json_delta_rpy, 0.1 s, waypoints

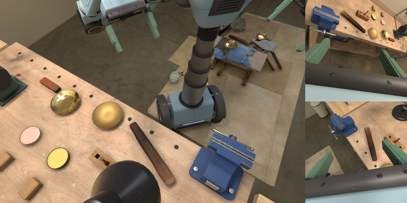R 315 -389 384, 72 24 -65, 36 -93 6, 110. L 383 25 381, 27 -78 -56, -75 -54 39, 110. Camera 731 -419 714, -53 7 -84, 20 98 -4

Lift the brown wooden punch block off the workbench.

{}
